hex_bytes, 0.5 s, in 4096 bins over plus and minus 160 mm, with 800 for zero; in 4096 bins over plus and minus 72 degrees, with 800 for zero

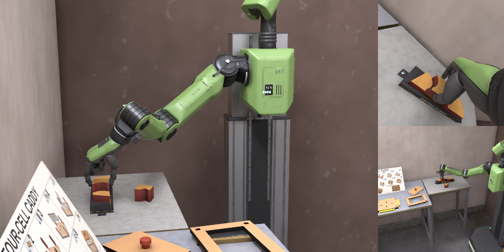R -265 406 1370, -4 98 19, -99 0 -17, 27, tips 15 19 124, 15 76 125, 6 45 63, -10 44 56. Base. Camera 474, 0 17 98, 100 1 0

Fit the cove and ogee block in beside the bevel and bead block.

8067FB81C7FC7FD7F4E05800800800800800800800800800800800800800800800
